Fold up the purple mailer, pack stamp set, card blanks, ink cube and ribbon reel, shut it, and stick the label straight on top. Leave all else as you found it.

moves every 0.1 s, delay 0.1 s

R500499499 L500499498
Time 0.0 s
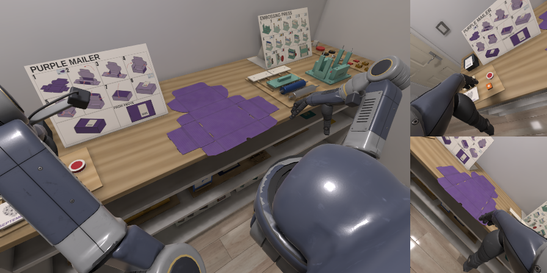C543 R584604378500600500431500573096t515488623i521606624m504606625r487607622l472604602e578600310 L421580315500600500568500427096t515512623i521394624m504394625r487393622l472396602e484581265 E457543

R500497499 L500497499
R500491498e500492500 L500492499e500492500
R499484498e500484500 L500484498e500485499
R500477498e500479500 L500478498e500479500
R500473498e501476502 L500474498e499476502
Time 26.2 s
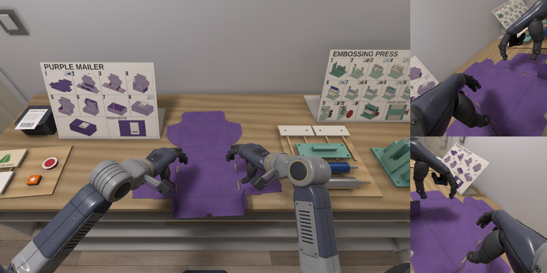C550 R525635336473596509453479586066t515506625i523587626m506587625r490540566l479539560e559631245 L476635333526596511461520410066t515494625i523413626m506412626r490460566l479461560e402616250 E500550

R520498546503497496500 L474498543503503504500
R521498544503500496500 L473498541503500505500
R522501542504506495500 L473501539502494505500
R523504539504513495500 L474504536502488505500
R520508531503519496500 L477509529502480505500
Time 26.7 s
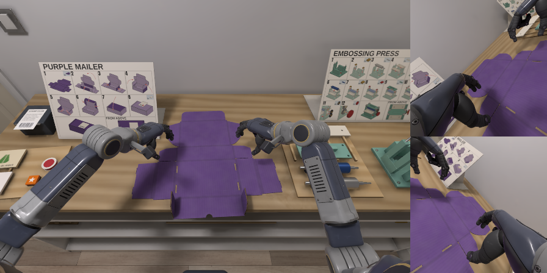C550 R535635359481597511448480583066t515506625i523587626m506587625r490540566l479539560e578622265 L463635355518597513457520412066t515494625i523413626m506412626r490460566l479461560e395606266 E500550

R517512523502524498500 L481513522502475503500
R514519518501527499500 L485518516502473502500e523518503
R512524515501526498500 L487523513501474502500
R507527509501517499500 L492527507501483501500
R503527503501507499500 L497528502501493501500
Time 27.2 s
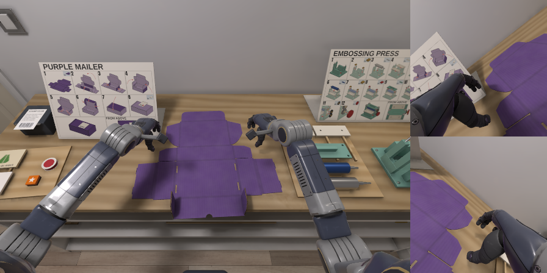C550 R546644375494598519489480597066t515506625i523587626m506587625r490540566l479539560e573623268 L450644371504598520498520402066t515494625i523413626m506412626r490460566l479461560e405613270 E500550

R501524499 L500524499
R500519498 L501518498
R499513498 L500512498
R500508499 L500508499
R500505499500501500500
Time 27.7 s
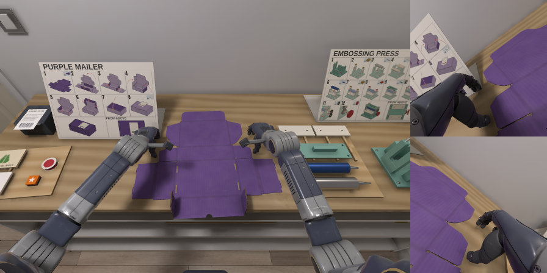C550 R547655376496598520495480598066t515506625i523587626m506587625r490540566l479539560e570625265 L450655372503598521504521402066t515494625i523413626m506412626r490460566l479461560e410617267 E500550

Rt500500499 L500507499
hold
Lt500502500
hold
R498504500 L502507499
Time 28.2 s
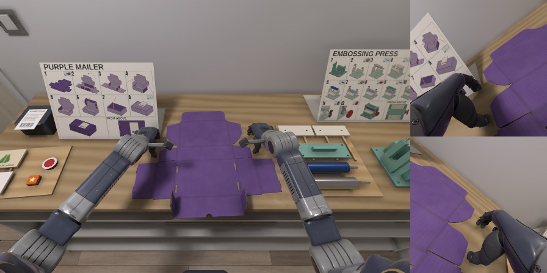C550 R547656377496598520496479598066t515506624i523587626m506587625r490540566l479539560e570625267 L450655372503598520504520402065t515493624i523413626m506412626r490460566l479461560e409617268 E500550

R496504499 L504506500e502501500
R493503499t502500501 L508506500e503501501
R490503499t503500501 L510506499e505503501
R492503499t504500501 L508506499t505501501
R495503498500500501500t505500501 L506506499501500499500t509502501
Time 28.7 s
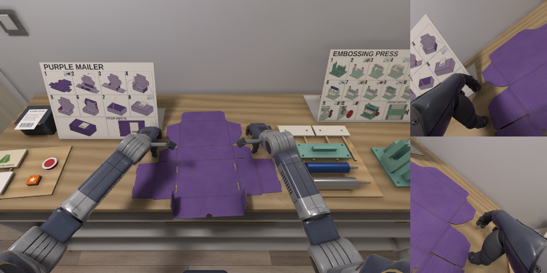C550 R544655377496598520495480598066t512506624i523587626m506587625r490540566l479539560e569625267 L452655372502598520504520402066t508493624i523413626m506412626r490460566l479461560e410616270 E500550

R498502499500499505500t506500501 L504504499501500495500t511502501
R500500499500498508500e506499497 L502502498501501492500t513501501
R502497499500498511500t506499500 L501499498502502489500t513501501
R502494499500498513500t506499500 L501496498502502486500t513501501
R500490499500497515500 L502492498502503484500t513500501
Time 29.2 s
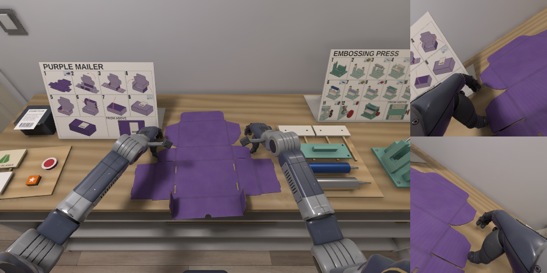C550 R544655376485597519495480598066t512506625i523587626m506587625r490540566l479539560e571624266 L452655372512597520504520402067t511494624i523413626m506412626r490460566l479461560e408616267 E500550

R498488498499495516500t509500500 L503488498501505484500t512499500
R495486498499493515500t510501501 L506486499501507484500t513498500
R491484499499491514500t512501501 L510484500500508485500e482484506
R484484499499490512500t513502501 L516483500500509488500t514497500e485483511
R478485498499490509500t514502500 L523484500500510491500
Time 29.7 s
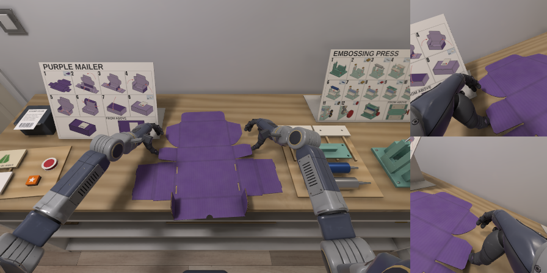C550 R543648376459590515489479597068t510505624i523587626m506587625r490540566l479539560e576622268 L454648372539590518498520402068t512496624i523413626m506412626r490460566l479461560e400611266 E500550

R470488497499490506500t515503500 L531487499499511494500t515496500
R464493497499489503500t516504500 L537492499499511497500t515495500
R460502496499489499500 L542501500500510500500t514495500
R461507497501491497500 L541508501501509503500e512498521
R465506497503494495500t500498501 L536509500503506506500t501502501e512497519
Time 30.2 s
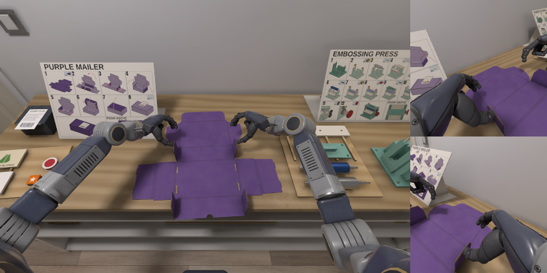C550 R528641376451587503470480593063t526509624i523587626m506587625r490540566l479539560e577618276 L469641373549587507479520404063t528490624i523413626m506412626r490460566l479461560e399604277 E500550

R469508495504496493500t499498501 L531509498504503508500t500502501
R475513495505499492500t497499501 L525513497504501508500t497502501
R481518497504501492500t495499500 L519518498503499508500t495502500
R488520498503502494500t494500500e496502499 L513519499502498506500t493502500
R494518499502502496500t493500499 L507518500502499505500t493502500
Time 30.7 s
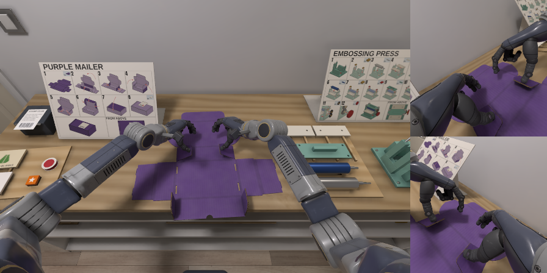C550 R512648374463593505462480590066t523506625i523587626m506587625r490540566l479539560e572619277 L484649373536593509471520407065t526493625i523413626m506412626r490460566l479461560e407605284 E500550

R499513499502501497500t492500499 L502514499502499504500t492501500
R501509498t493500499 L498510498t491499500
R502509499500500498500t493500500 L498511498t489499500
Rt492499500 L498511500t488501500
R502508501t491498500 Lt487502499
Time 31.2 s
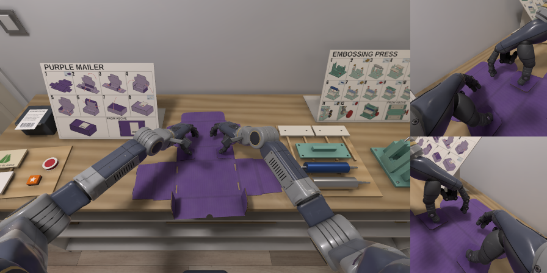C549 R511653375468594509463479590064t519508624i523587626m506587625r490540566l479539560e571620278 L486653374532594511471521406064t522492625i523413626m506412626r490460566l479461560e410608285 E500550

R502507501 L498510501501500502500t486502499
R502501501501500500500t490497500 L497504501t485502499
R504493501t489497500 L495496501t484502499
R506480500 L492483501t487502499e490493500
R509467498 L490468498t495502500
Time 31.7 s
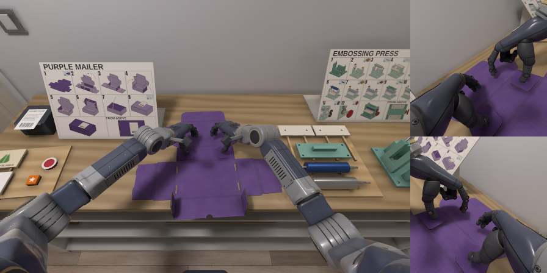C550 R512652374469595508462480591067t510506624i523587626m506587625r490540566l479539560e571619277 L485652373530595510471519406066t509493624i523413626m506412626r490460566l479461560e410607284 E500550

R515460498502498498500t501500500 L485459496502502501500t501501500
R519460498502497497500t506501500 L483459496502503503500t509500501
R512475499t507501500 L489475498t510499501
R504493500
L500500500t504499500
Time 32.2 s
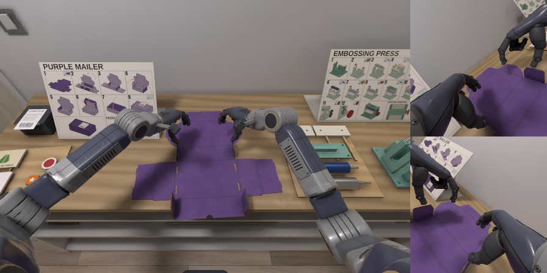C550 R519635374471595510460479589067t513506624i523587626m506587625r490540566l479539560e576616279 L478635372528595512468521408067t511495624i523413626m506412626r490460566l479461560e402600284 E500550

hold
hold
hold
R500499498
L500499499
